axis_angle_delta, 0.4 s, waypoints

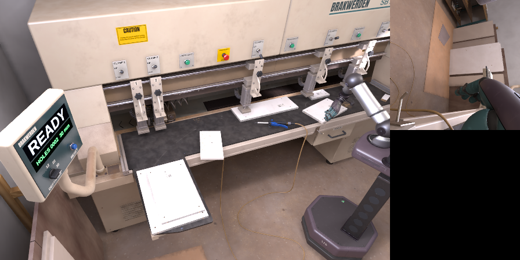R 461 -160 91, 47 34 -82, -54 84 4, 96, tips 15 -12 123, 21 104 125, 4 106 125, -13 107 122, -28 104 102. Base. Camera -101 1706 1327, 58 -51 -64, -66 -75 0

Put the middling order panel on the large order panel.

position: 2.1 -2.1 -0.2; rotation: -0.05 0.17 -0.98 5.3; thumb: 0.0 0.0 0.0; index: 0.0 0.2 0.0; middle: 0.0 0.0 0.0; ring: 0.0 -0.1 0.0; little: -0.1 0.0 0.0
